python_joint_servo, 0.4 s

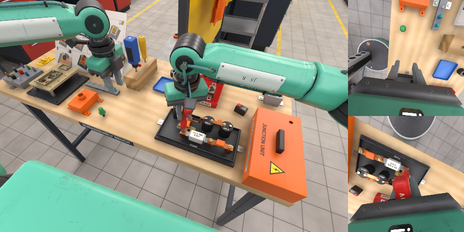R joints 88 5 -84 99 -91 96 64, 465 108 132, 0 0 -100, -51 86 0, 21. L joints 123 68 -119 119 102 -86 -47, 482 355 170, 0 0 -100, 100 -7 0, 34. Torso joints 656. Base. Camera 128 27 542, 60 20 -77, 32 -95 0
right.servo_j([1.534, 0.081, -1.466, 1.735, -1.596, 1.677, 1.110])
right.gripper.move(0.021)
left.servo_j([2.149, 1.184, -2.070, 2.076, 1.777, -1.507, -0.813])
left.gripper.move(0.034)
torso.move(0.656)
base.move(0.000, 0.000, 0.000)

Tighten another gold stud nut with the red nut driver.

right.servo_j([1.537, 0.082, -1.467, 1.742, -1.592, 1.668, 0.139])
right.gripper.move(0.000)
left.servo_j([2.150, 1.184, -2.070, 2.076, 1.777, -1.508, -0.813])
